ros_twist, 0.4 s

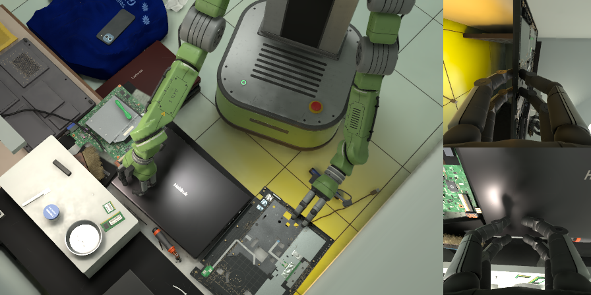R 638 -295 48, 25 -15 -96, 37 93 -5, 17, tips 18 -18 146, 18 14 144, -18 18 146, -18 -18 147. L 557 188 6, 90 -32 -29, 28 -10 96, 0, tips 18 8 146, 18 -6 146, -18 -6 146, -18 8 146. Camera 1100 85 1671, -37 -11 -92, -35 94 3

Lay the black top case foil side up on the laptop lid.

right_twist: {linear: {x: 0.001, y: 0.001, z: -0.003}, angular: {x: 0.00, y: 0.00, z: 0.00}}
right_gripper: {position: 0.029}
right_thumb: {thumb_x: 0.001, thumb_y: 0.004, thumb_z: 0.000}
right_index: {index_x: 0.000, index_y: 0.016, index_z: 0.004}
right_middle: {middle_x: 0.000, middle_y: 0.000, middle_z: 0.000}
right_ring: {ring_x: 0.000, ring_y: 0.000, ring_z: 0.000}
left_twist: {linear: {x: 0.000, y: 0.000, z: 0.000}, angular: {x: 0.00, y: 0.00, z: 0.00}}
left_gripper: {position: 0.000}
left_thumb: {thumb_x: 0.000, thumb_y: 0.000, thumb_z: 0.000}
left_index: {index_x: 0.000, index_y: 0.000, index_z: 0.000}
left_middle: {middle_x: 0.000, middle_y: 0.000, middle_z: 0.000}
left_ring: {ring_x: 0.000, ring_y: 0.000, ring_z: 0.000}
